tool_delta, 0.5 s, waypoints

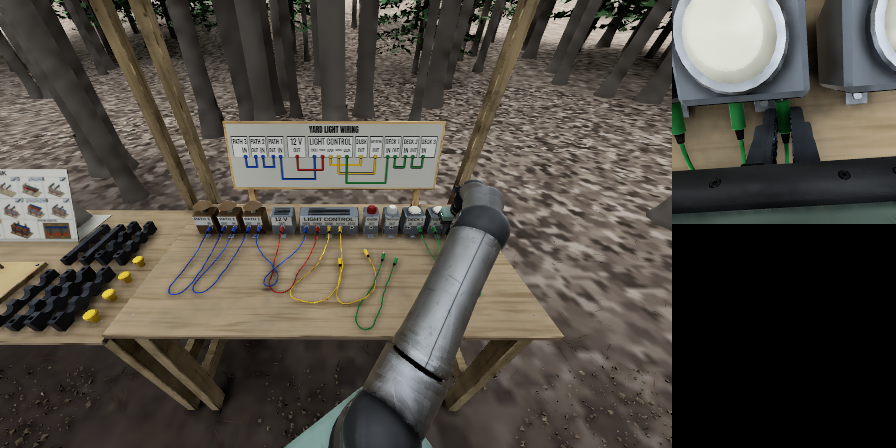R 438 616 727, 0 96 28, 100 0 0, 11. Head -33 39. Camera 665, 0 63 78, 100 0 0

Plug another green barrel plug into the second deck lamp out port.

R515498503500503500489 E499500
